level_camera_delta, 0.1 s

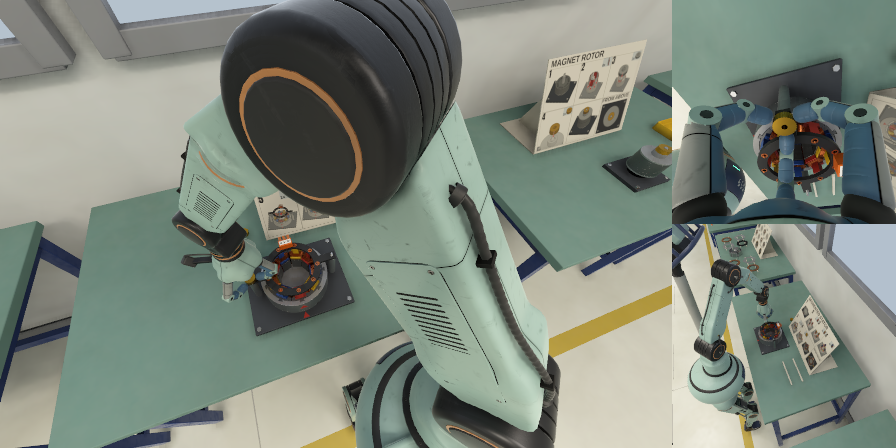R -195 602 253, 1 100 1, 42 -1 91, 27, tips 0 -22 131, 20 8 132, -16 13 132. Base. Camera 698, 0 83 56, 100 0 0

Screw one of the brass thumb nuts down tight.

R500500500500500500510t500496501i503506501m494500501 B500500500
